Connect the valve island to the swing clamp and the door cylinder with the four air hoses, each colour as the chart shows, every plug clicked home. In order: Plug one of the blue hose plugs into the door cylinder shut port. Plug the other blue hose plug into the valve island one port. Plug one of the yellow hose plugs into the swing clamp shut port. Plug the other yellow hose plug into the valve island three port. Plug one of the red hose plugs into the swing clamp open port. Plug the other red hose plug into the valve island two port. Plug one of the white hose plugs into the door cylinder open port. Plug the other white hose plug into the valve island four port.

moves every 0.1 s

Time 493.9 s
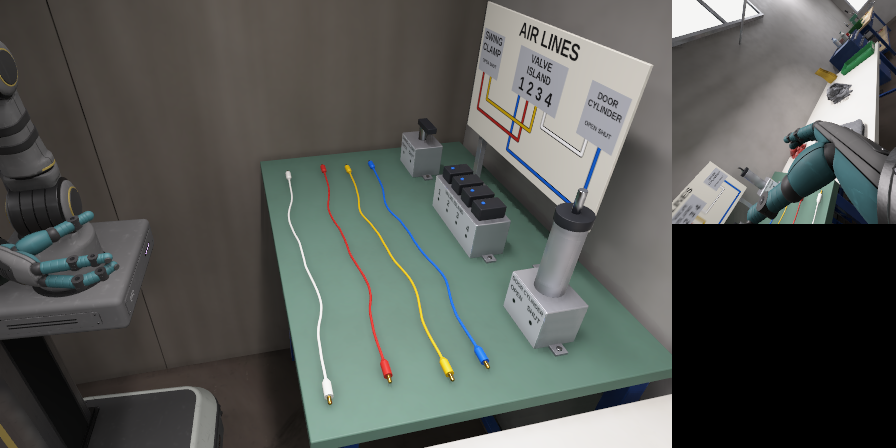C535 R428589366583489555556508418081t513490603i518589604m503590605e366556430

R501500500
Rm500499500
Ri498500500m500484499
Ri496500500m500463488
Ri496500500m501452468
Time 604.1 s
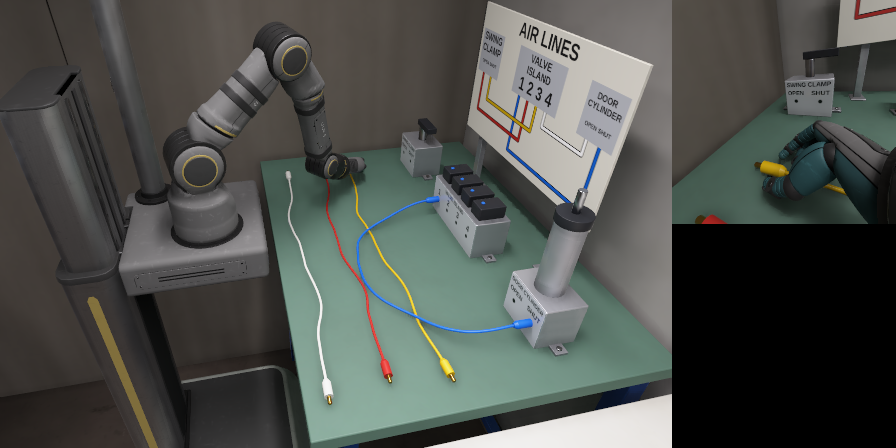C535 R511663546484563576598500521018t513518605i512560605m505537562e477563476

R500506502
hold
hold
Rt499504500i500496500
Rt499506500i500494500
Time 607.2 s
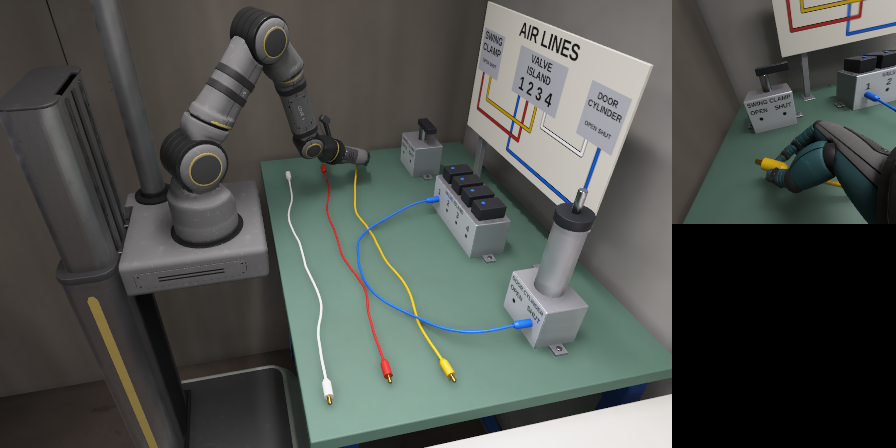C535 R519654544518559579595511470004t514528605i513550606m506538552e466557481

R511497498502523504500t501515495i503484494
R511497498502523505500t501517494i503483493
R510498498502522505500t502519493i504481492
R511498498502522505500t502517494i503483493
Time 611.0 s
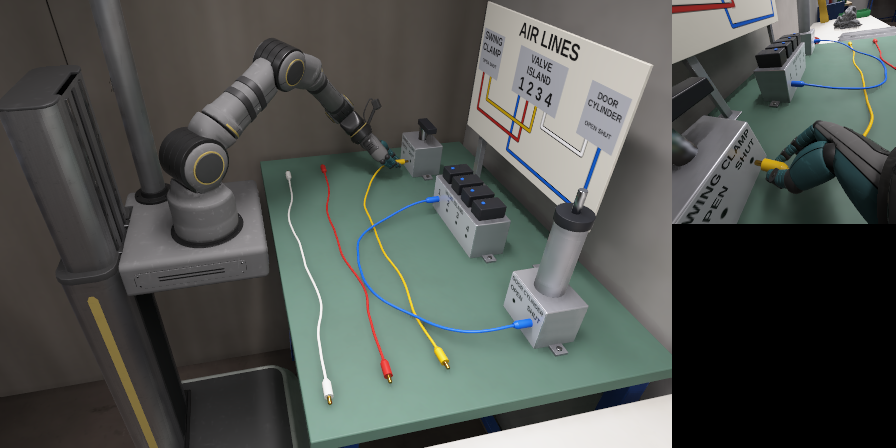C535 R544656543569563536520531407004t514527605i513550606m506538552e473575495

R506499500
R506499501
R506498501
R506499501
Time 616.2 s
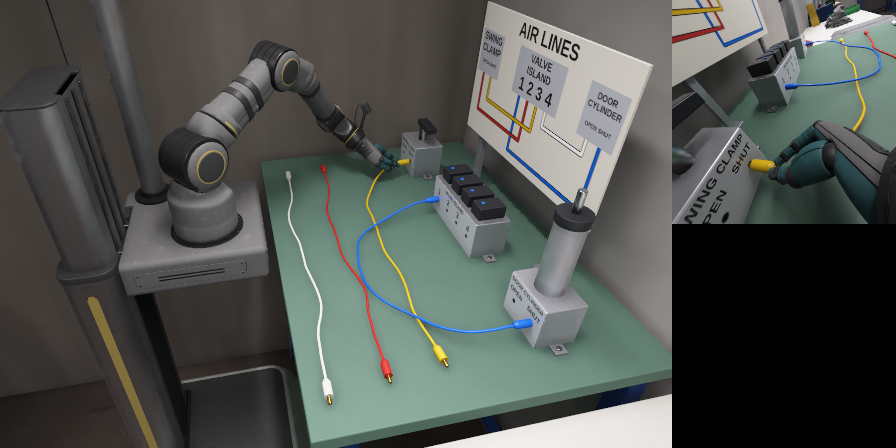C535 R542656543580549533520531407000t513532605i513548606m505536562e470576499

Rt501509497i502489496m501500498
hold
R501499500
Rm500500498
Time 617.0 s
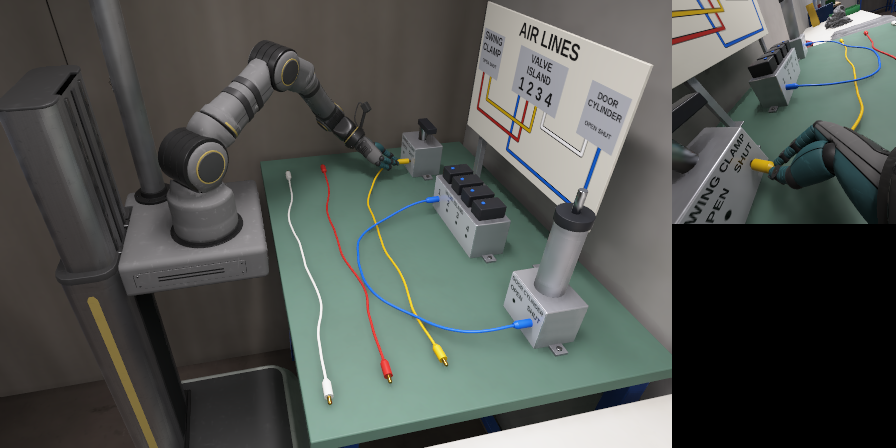C535 R542655543580549533520531407000t513532605i513546606m505536559e469577499

R505499500
R505499500
hold
hold
R506500499
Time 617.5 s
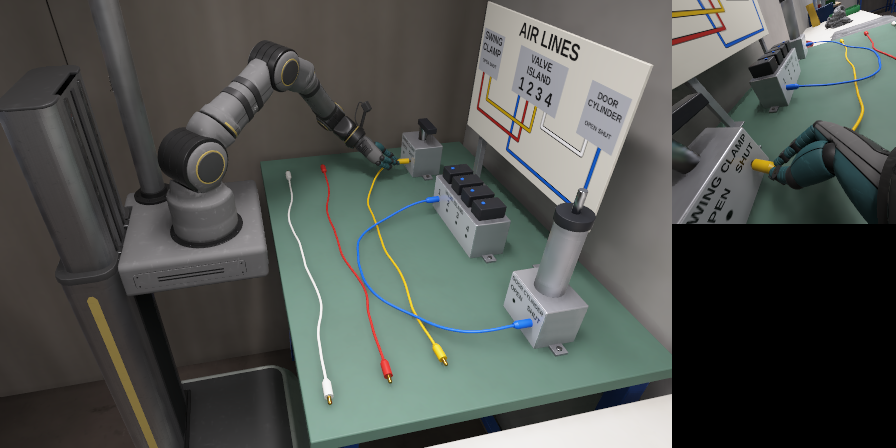C535 R542655543580549533520531407000t512532605i513546606m505536559e470577499

R508500499
R509500499
R510500500501500499500
R510500500
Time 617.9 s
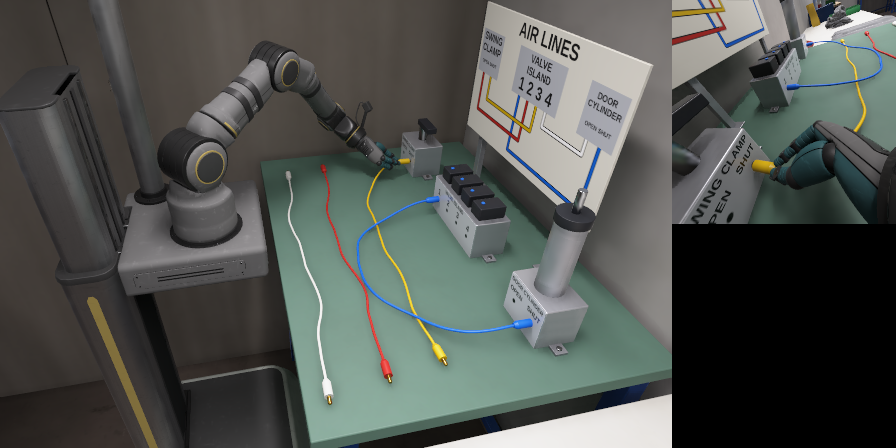C535 R543655543580549534520531407000t511532605i513546606m505536559e470577499

R511499500
hold
R511500501
hold
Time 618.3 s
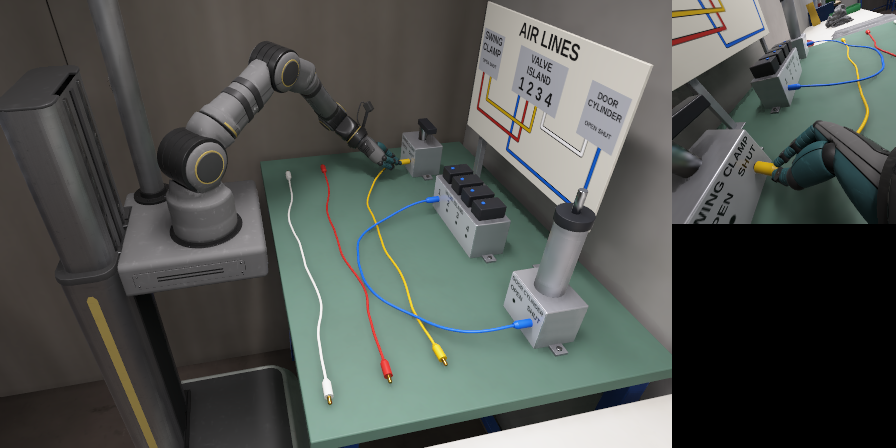C535 R544654543581549534520531407000t508532604i513546606m505536559e470577499

hold
hold
R503500500
R501500498t505508498
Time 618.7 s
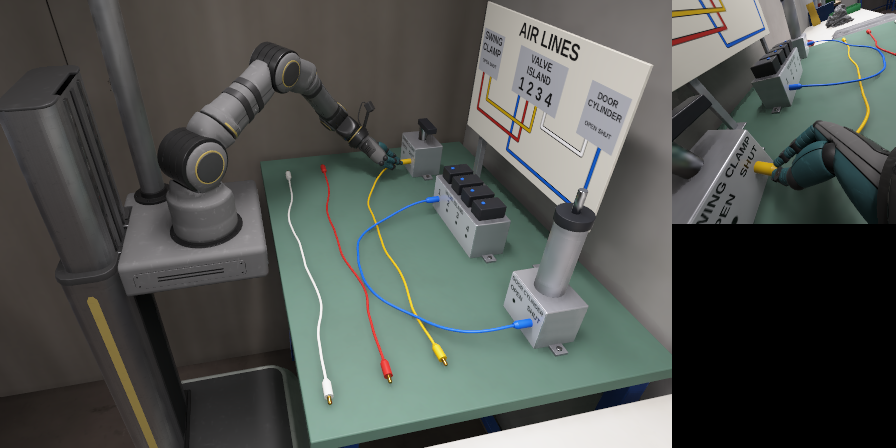C535 R545655543581549534520531407000t509532604i514546606m505536559e470577499

R498501498t505503499i501496498m500500501
R496501497t504494500i500507500m500500502
Rt503488500i499514500m500500503
R498500498t502487500i499516500
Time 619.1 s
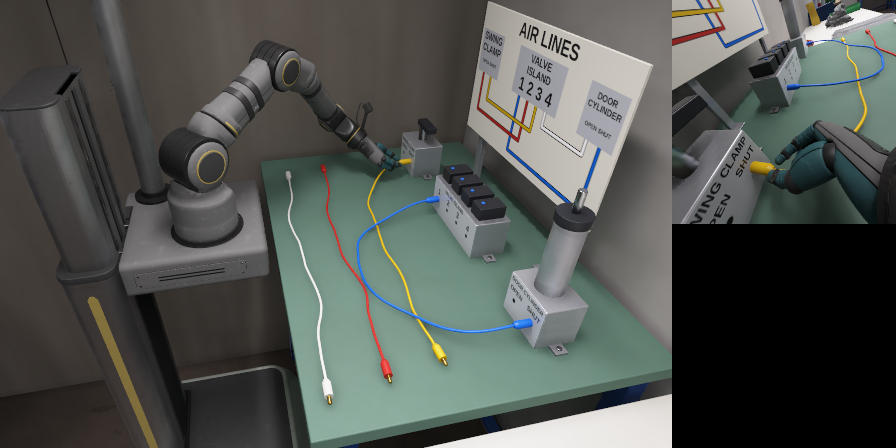C535 R544655542581548534520531407007t512525605i513553606m505536561e470576499

Ri499510500
Rt500496500
hold
R500498498
R496492495
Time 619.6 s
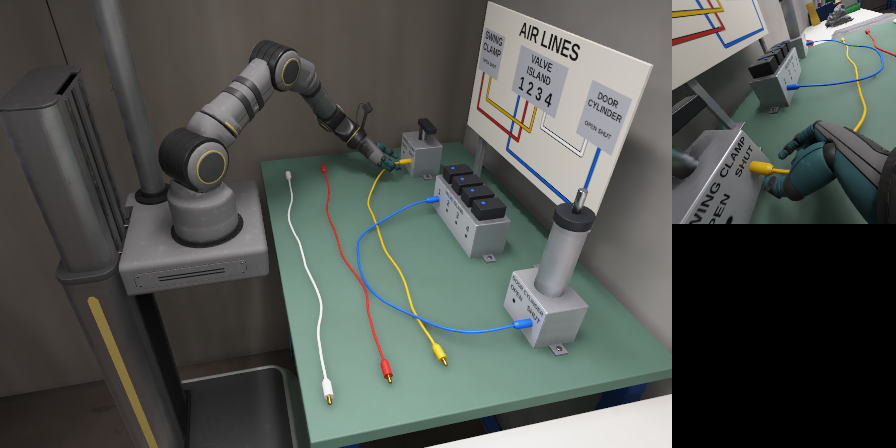C535 R543655542581548534520531407017t513519605i513560606m505536562e470576499

R492485489499500500500
R489479479496498502500
R489477468493495504500
R490477457489492506500
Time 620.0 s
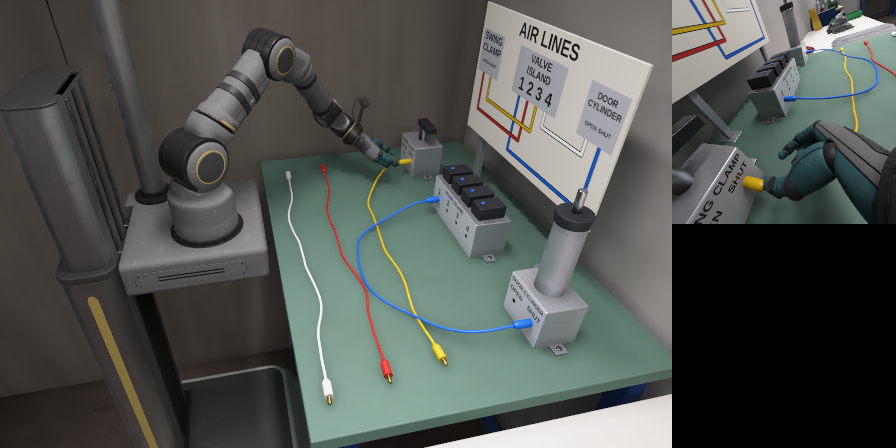C535 R540649536579551534522528407017t513519605i513560606m505536562e467568494

R492480449485490507500
R494484447483489508500
R496487449482489508500
R498489451482489508500
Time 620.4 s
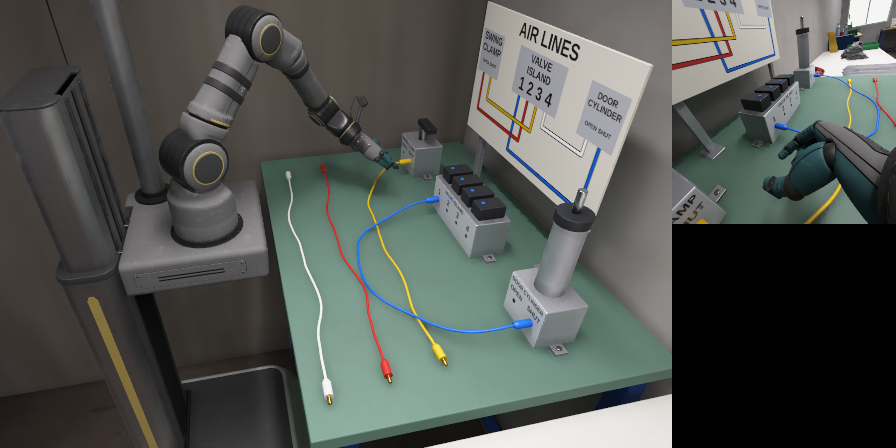C535 R537643518569564533533513406017t513519605i513560606m505536562e463556483

R499491452482489508500
R500493454482489508500
R501495456482489508500
R501496458482489508500
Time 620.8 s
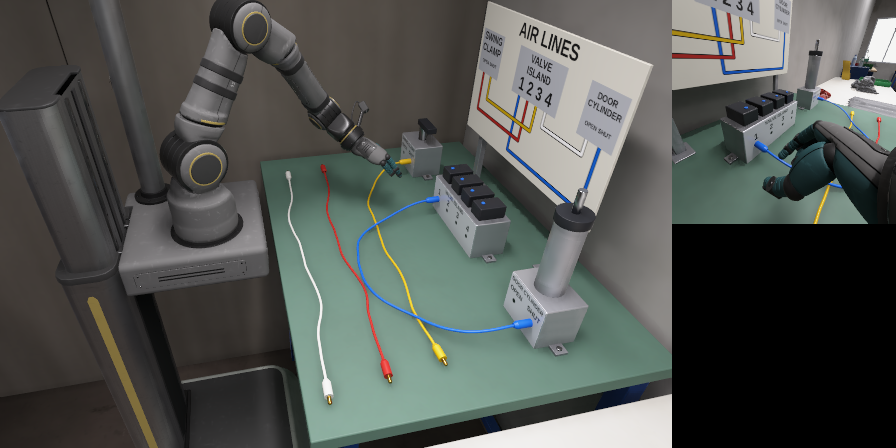C535 R537641502558577526545496411017t513519605i513560606m505536562e459550474

R501496459483488509500
R501496460483488509500
R502497460483488508500
R502498461483489508500
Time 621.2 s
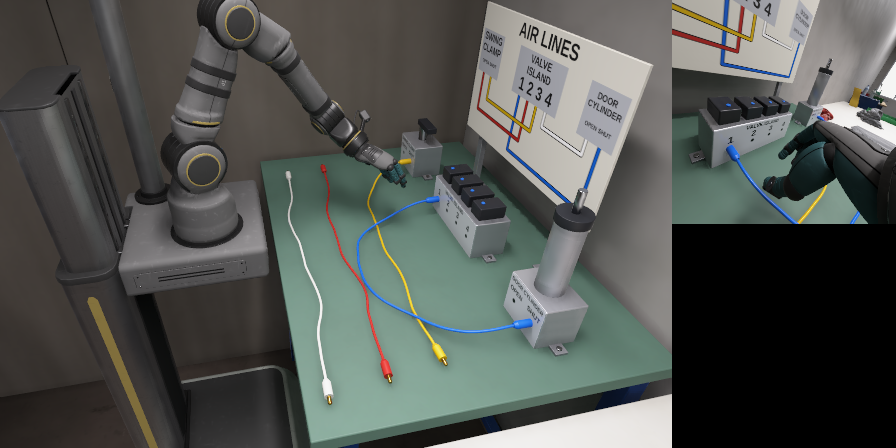C535 R537640487547587516559483421017t513519605i513560606m505536562e455547468

R502499462482489508500
R502499462482489508500
R503500463482488508500
R503500463483488508500
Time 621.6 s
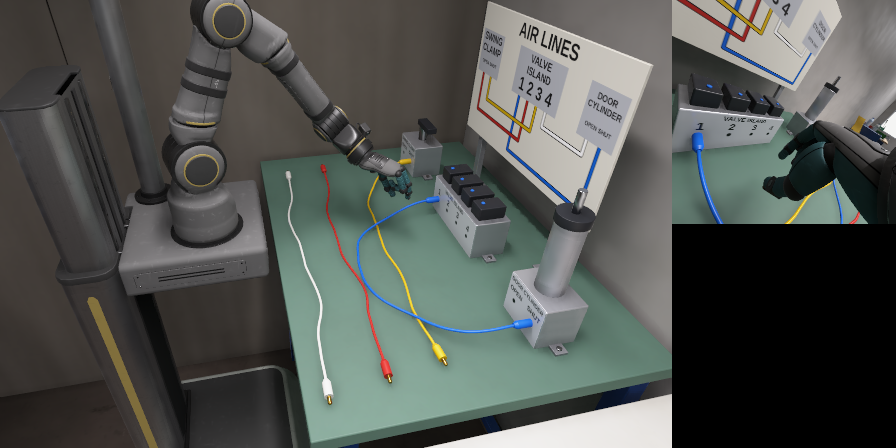C535 R537640473536593502571474435017t513519605i513560606m505536562e453545464

R503500463483488508500
R502501463483489508500
R502502463483489508500
R503502463483488508500
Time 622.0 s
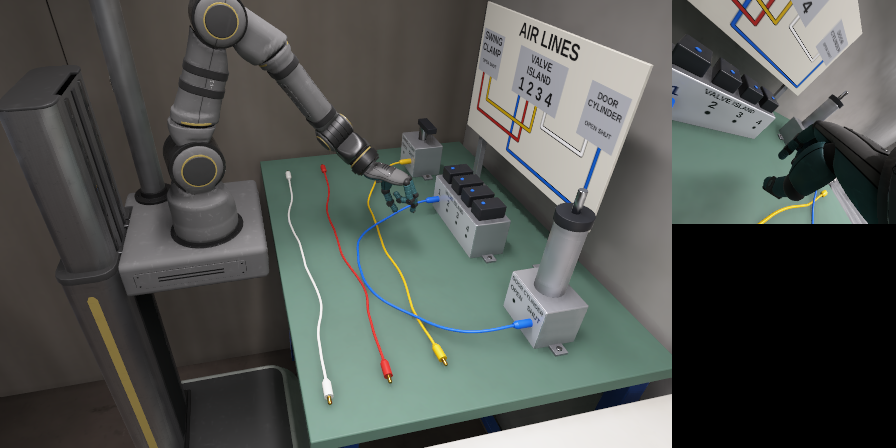C535 R537640460528595487583469453017t513519605i513560606m505536562e453545461

R503503462482488508500
R503503463482488508500
R503504462482489508500
R503504462483489508500
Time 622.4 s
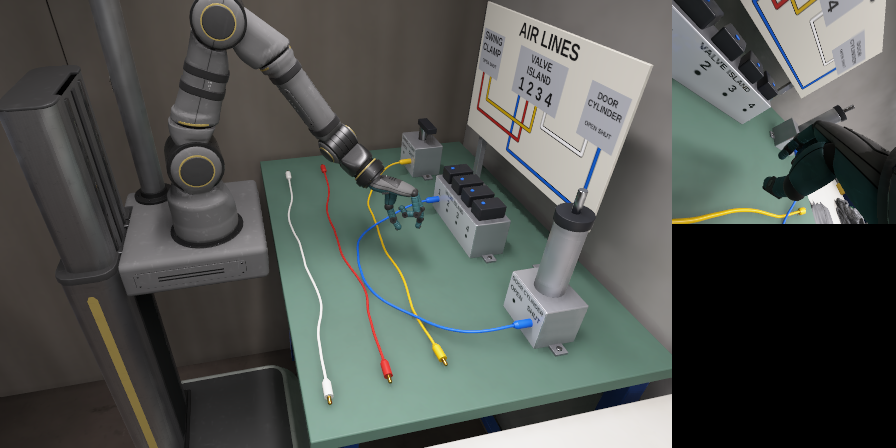C535 R538641446522593470591470472017t513519605i513560606m505536562e454545459

R503505461483488508500
R503506460483488508500
R503506459482488508500
R503507459483489508500
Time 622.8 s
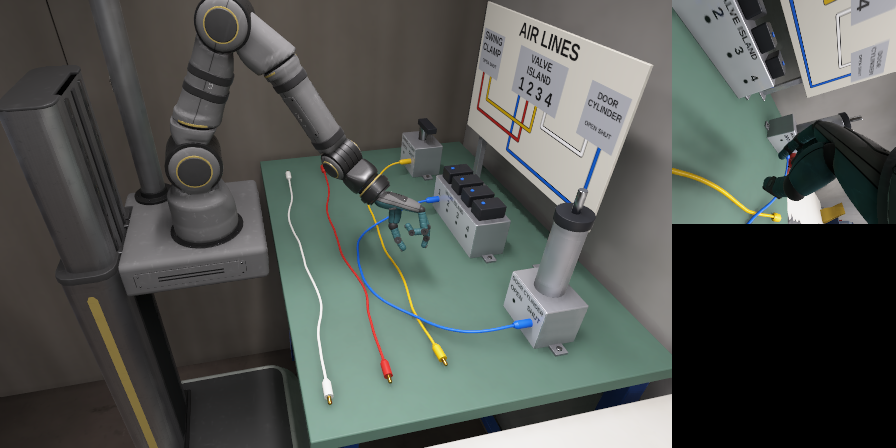C535 R539643431518586453597475492017t513519605i513560606m505536562e457546457

R503509457483489508500
R503510456483488508500
R504512454482488508500
R504514451482488508500
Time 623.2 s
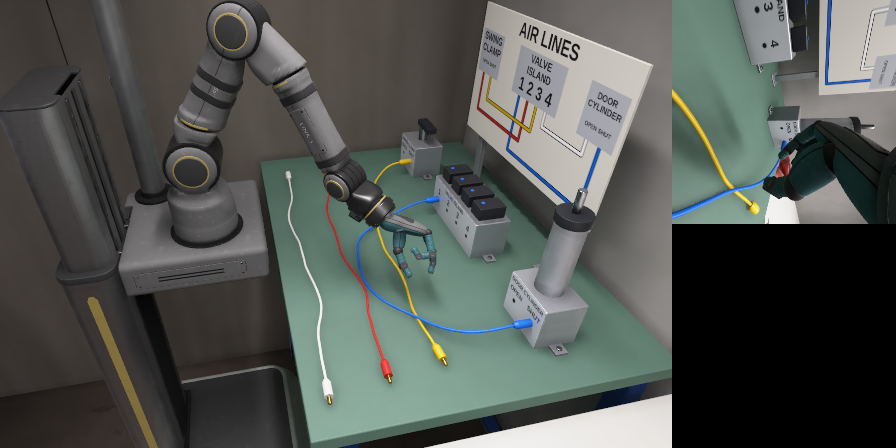C535 R540646415518576438598486511017t513519605i513560606m505536562e464548454

R505517450483489508500
R505519453485490507500
R505521459488491506500
R504520468492494503500
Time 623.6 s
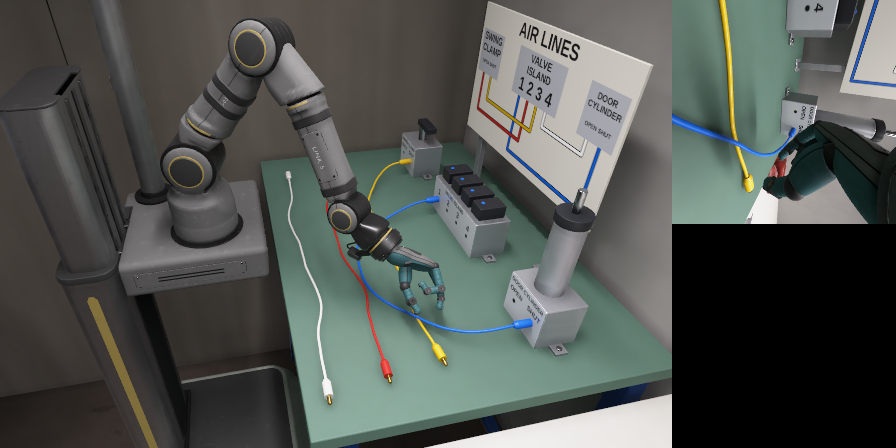C535 R542652398520565427597498525017t513519605i513560606m505536562e473555449

R503518477496497502500
R502512488
hold
hold
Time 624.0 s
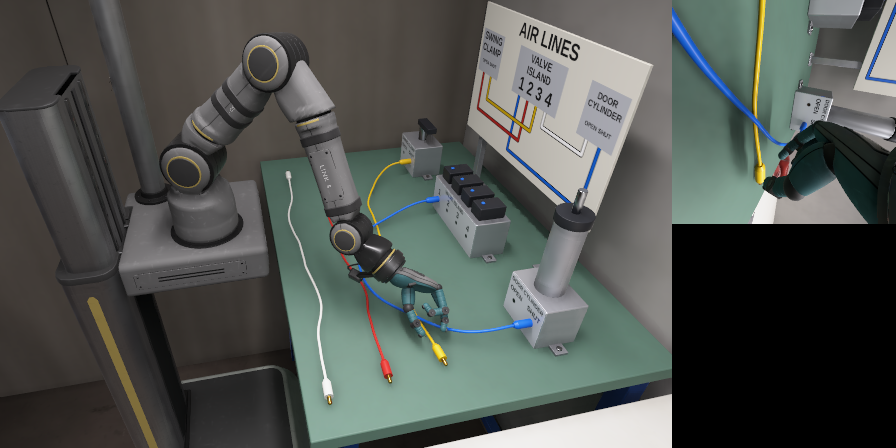C535 R543657392521563425596501528017t513519605i513560606m505536562e478559445

hold
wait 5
R502503495
R504507490
R506512485
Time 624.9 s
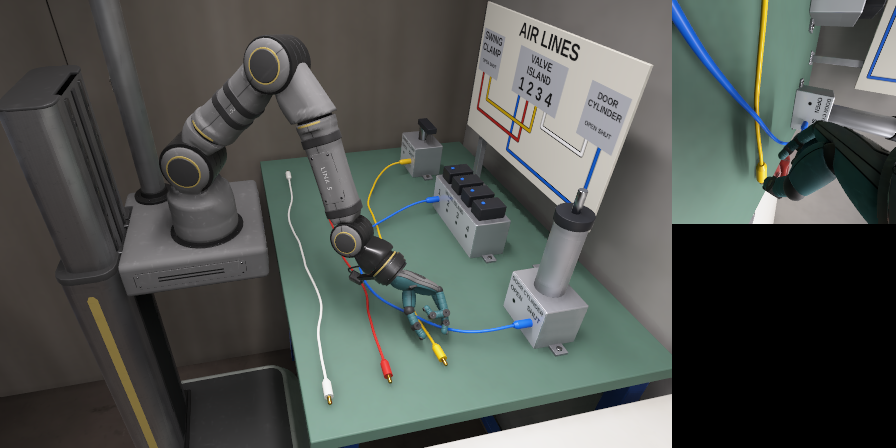C535 R544658391521563425596500528017t513519605i513560606m505536562e479560444

R505514485
R504513488500500499500
R502511493
R501507497
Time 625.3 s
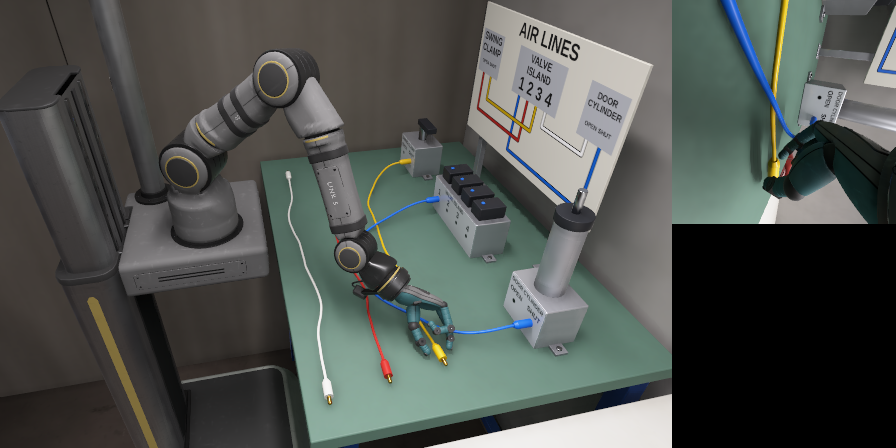C535 R545663386522563425596500527017t513519605i513560606m505536562e482564441

hold
hold
Rt500503500i500496500
Rt500506500i500494500
hold
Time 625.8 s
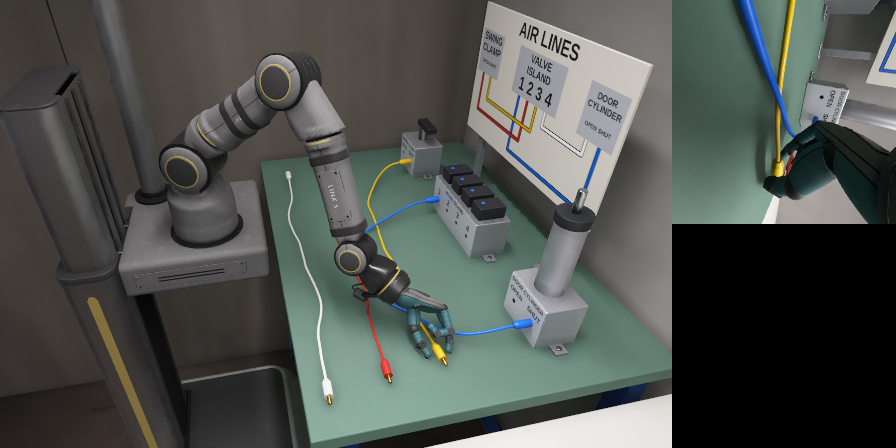C535 R545664386522562425596500528014t512521605i513557606m505536562e483565441

Rt500505500i500494500
Rt500504500i500494500
Rt500505500i500494500
Rt500505500i501493500
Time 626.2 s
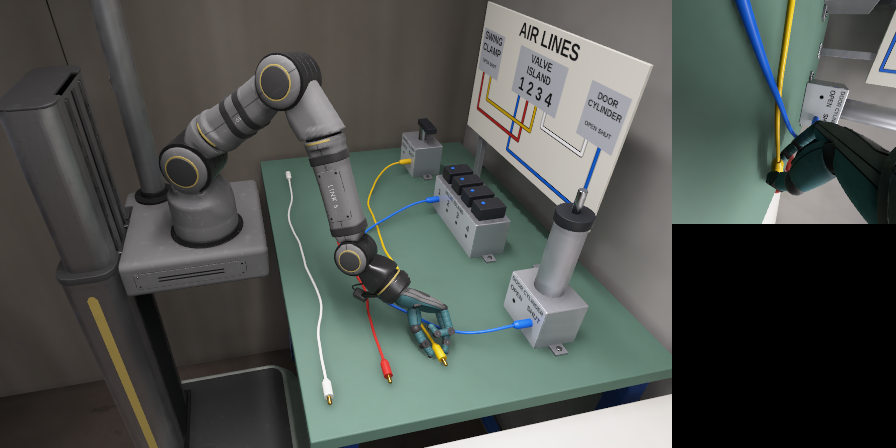C535 R545664386522562425596500528005t512526605i513551606m505536562e483565441

Rt501502499i501496499
Rt501507498i502491497m500500499
Rt501513496i502485495m500500497
Rt501516495i502484494
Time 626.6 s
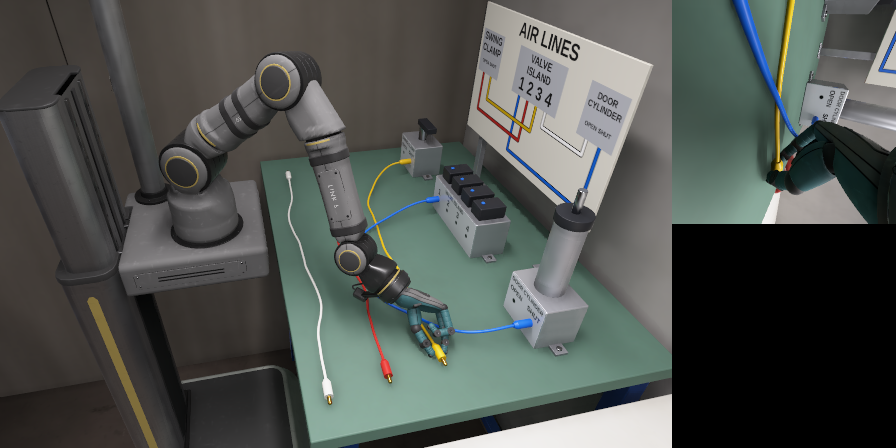C535 R545664386522562425596500528004t513526605i513549606m505536561e483565441

Rm500500497
Rt501511497i502489496m500500497
Rt501508498i501492498
Rm500500497
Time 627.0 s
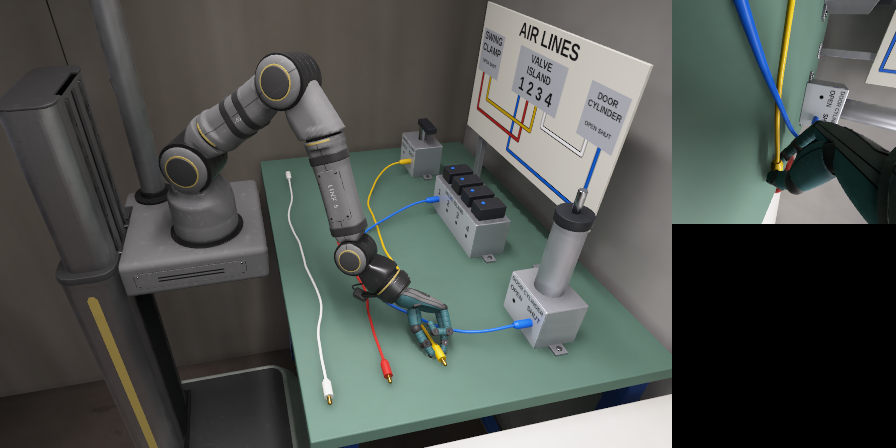C535 R545664386522562425596500528004t512527605i513549606m506536557e483565441

hold
Rm500501498
hold
R500501500
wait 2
Rt501510498i502490497
Rt501511497i502489496
Rt501512497i502488496m500500499
Rt501513496i502486495m500500498
Rt502515496i503485495
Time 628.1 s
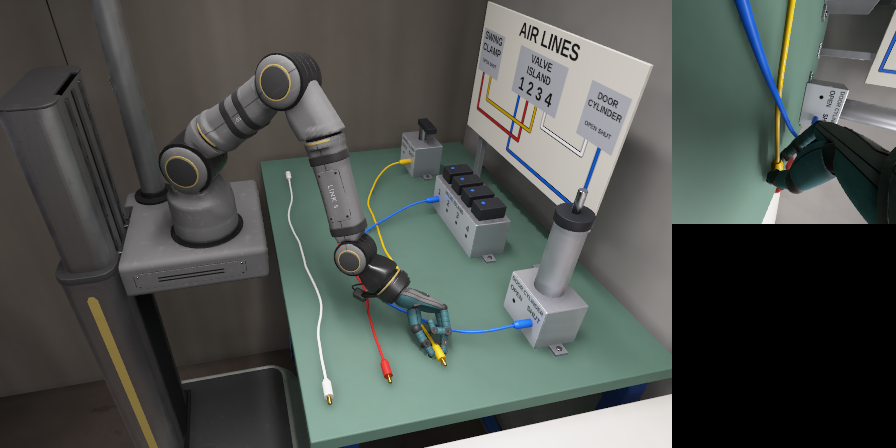C535 R545664386522562425596499528004t512527605i513549606m506538554e483565441

Rt502515495i503485494
R499499501t503520493i504480492
R496494504500499501500t502521492i503479490
R492486508500497501500i504478490
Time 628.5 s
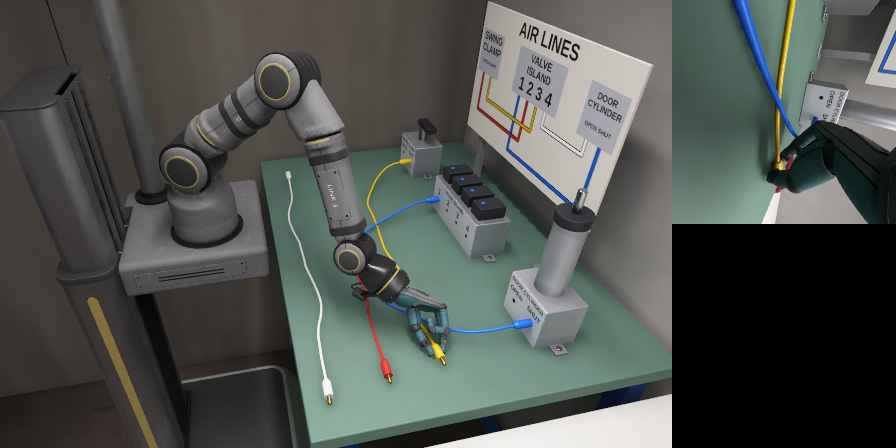C535 R545663387522562425596500528003t512527605i513549606m506537553e482564441

R487478512499493501500t502516495i503483494
R483473516499488501500t501511497i501489496
R479471519499484502500i502488496
R478470522499481502500t502514496i503485495
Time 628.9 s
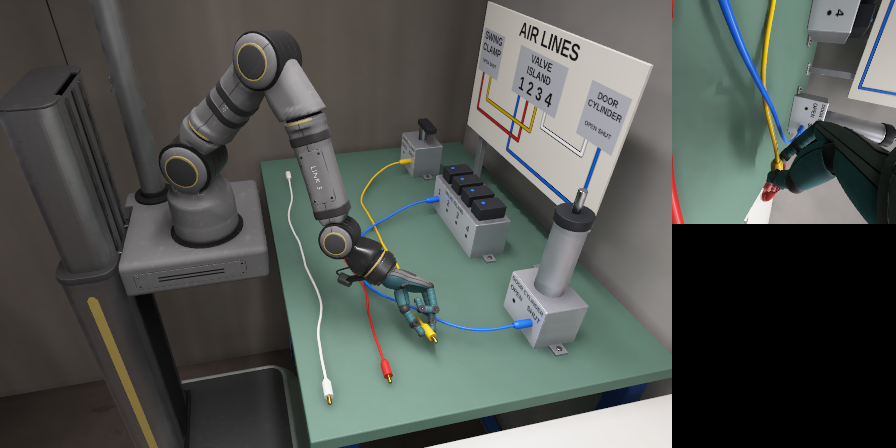C535 R540654392530562428592501540004t512527605i513549606m506537553e473556442

R478472523498479502500t502516495i503484494
R480474523498478502500t503518494i503482493
R483477522498478502500t503520493i502480491
R486479522498478502500t503521492i501478490
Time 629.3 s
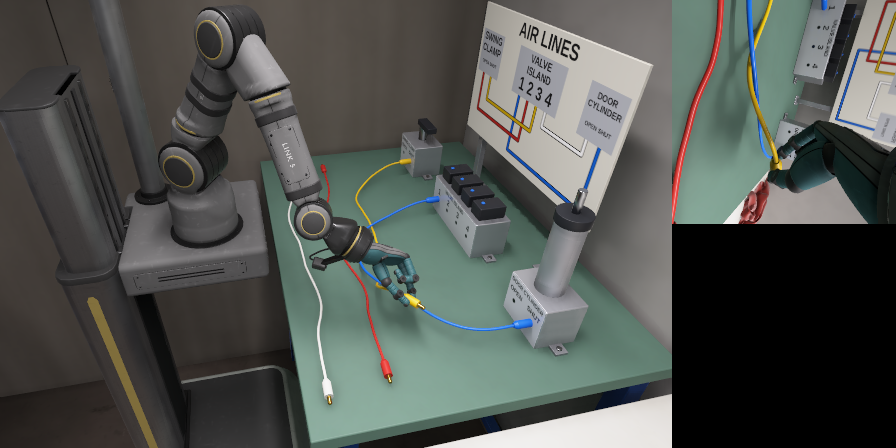C535 R533645400547561436579505562002t511528605i520548606m506537553e459548442

R488482523498478503500t505520492
R490485525498478503500t508520492
R491489528498478503500i502479490
R493492532499478502500
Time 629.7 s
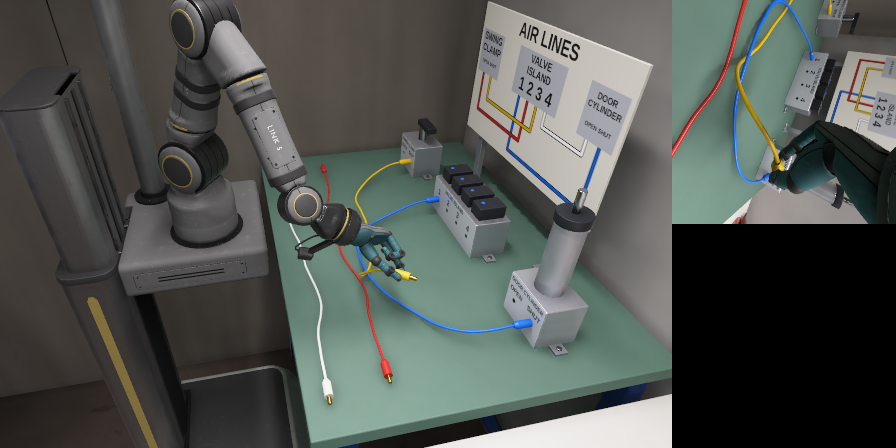C535 R529639410561561448559509580002t511528605i514548606m506537553e451544444

R496495537499478502500
R499499541498478503500i504480491
R503502545498478503500
R506506548498478502500t502516494i502485494
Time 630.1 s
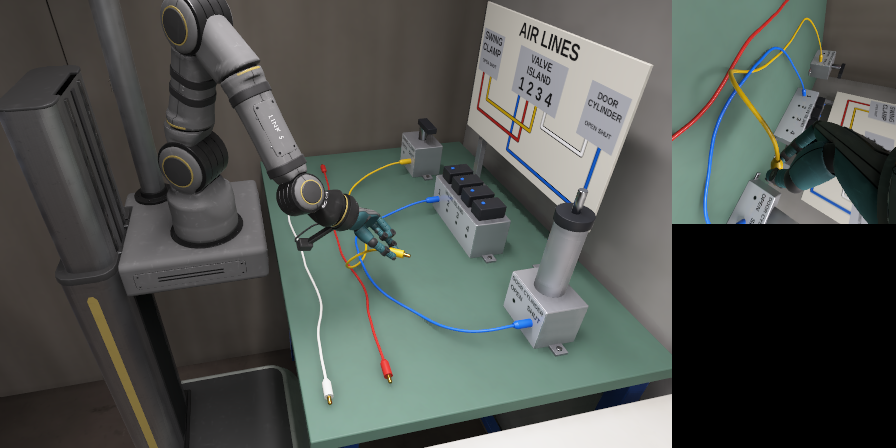C535 R528638424570562465536512593003t514527605i513548606m506537553e448543446

R510509551499478502500t501511497i501490497m500501499
R513513553499478502500i502490497
R515516554498479502500
R517519553498480502500i502489496
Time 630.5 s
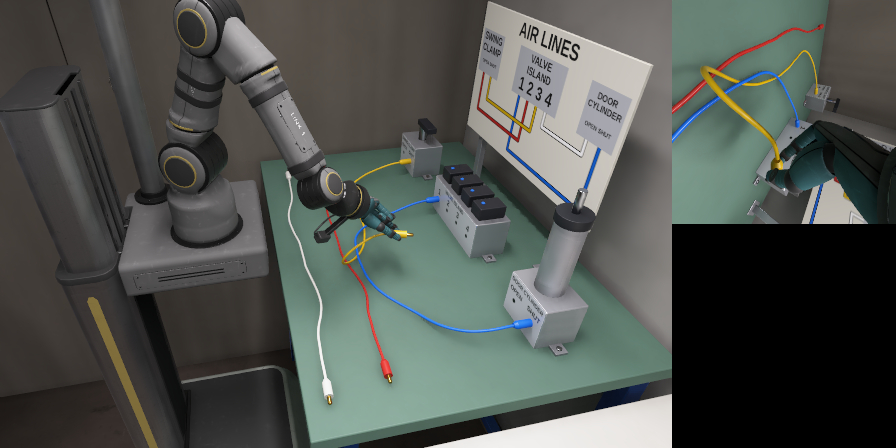C535 R532642444576563483509515598004t514527605i513549606m506538552e454545447

R522521550498481502500
R529521545499483502500t502513496i502488496
R537520537499485501500t502515495i502487495
R540518529499488501500t502517494i502485494
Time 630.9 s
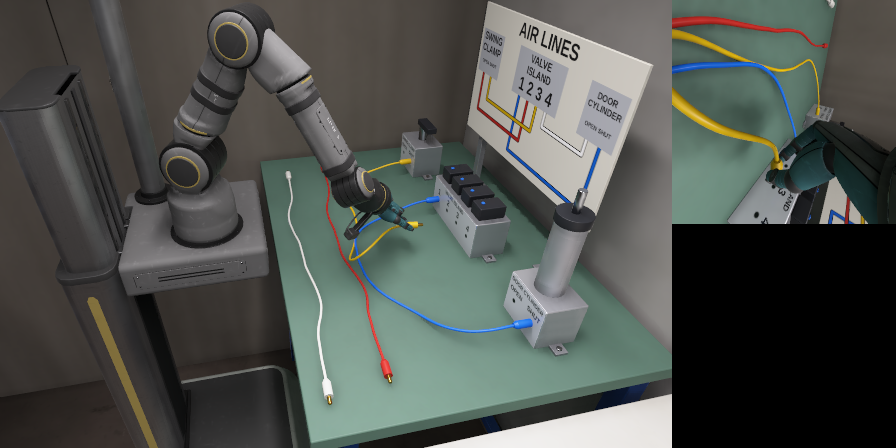C535 R542650461576564498488517598004t514527605i514549606m506538552e466550448

R539515521500492501500t502518494i502483493
R534511514500495500500t502520493i503481492
R526507508t502521492i504479491
R518504504
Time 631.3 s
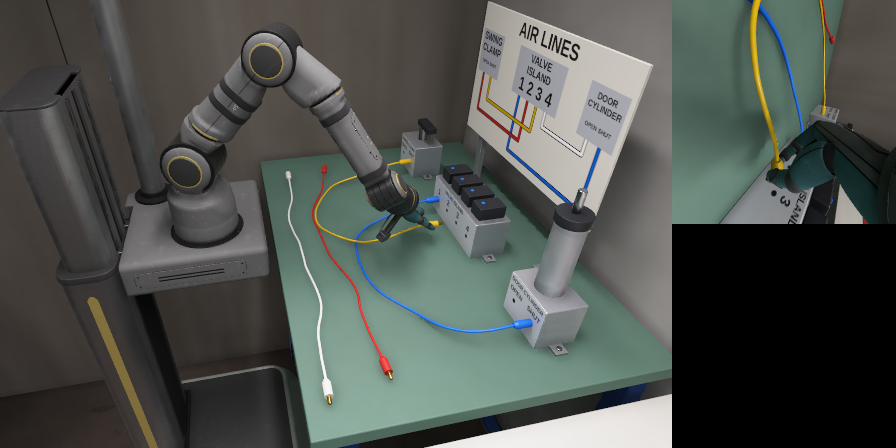C535 R554655467576565505479517596003t514527605i514549606m506538552e476557449

R510502501500500500500t502519493i503481492
Rt502513496i502487496
Rt501511497i501489497
Ri500489496
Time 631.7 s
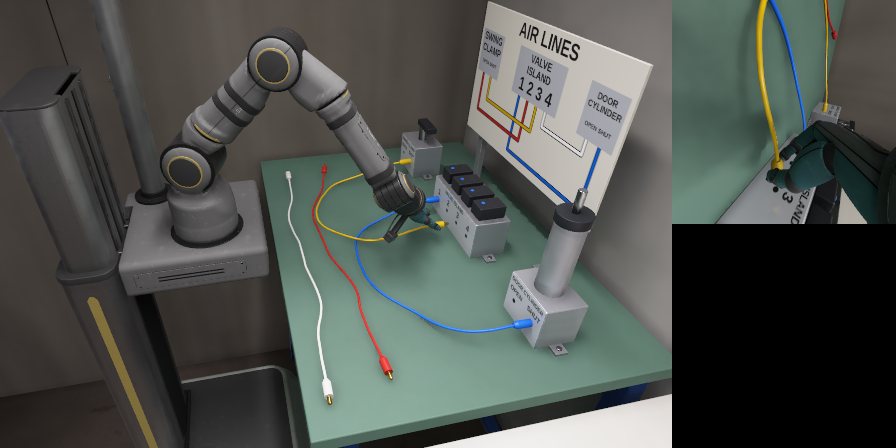C535 R557655468576565505479517596004t514528605i514549607m506538552e478559449

hold
Rt501511497
hold
hold
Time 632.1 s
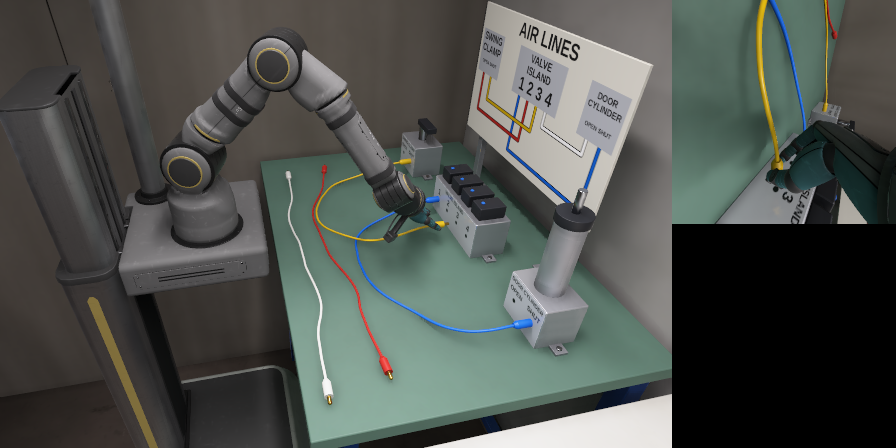C535 R557655468576565505479517596004t513527605i513549606m506538552e478559449

R502500501
R504500502
R506501503
R507501503
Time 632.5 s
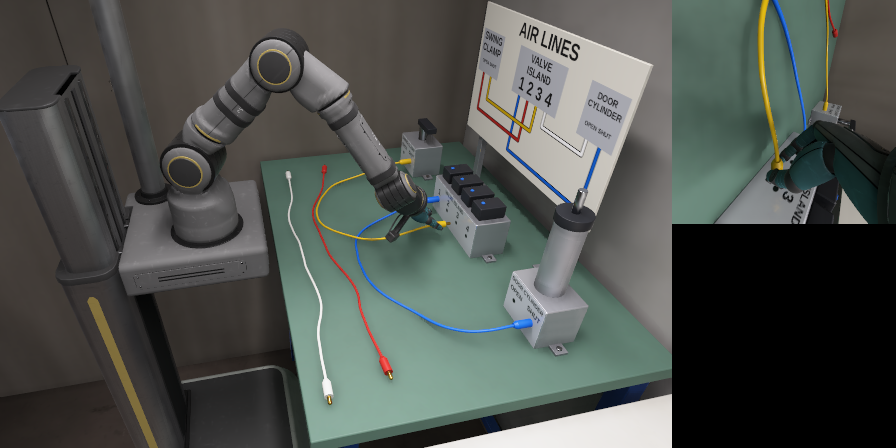C535 R558656468576565505479518596004t513527605i513549606m506538552e479559449

R507500502
R507500501
R507500501
R507500501
